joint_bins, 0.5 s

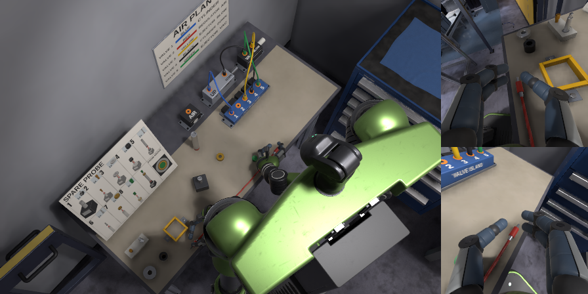R joints -47 -25 97 123 51 -1, 368 -191 69, 49 -71 -50, -65 -68 33, 23, tips 0 -21 145, 12 20 147, -12 19 147. L joints -41 -26 98 126 84 23, 242 293 69, -19 85 -50, 94 2 -33, 19, tips 0 19 145, 12 -18 147, -12 -18 147. Torso joints 737. Base. Camera -82 342 1862, 30 -18 -94, -57 -82 -2

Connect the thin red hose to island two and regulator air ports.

129 136 98 111 118 154 47 128 128 128 128 128 128 128 128 128 126 139 96 126 117 146 39 128 128 128 128 128 128 128 128 128 128 128 128 128
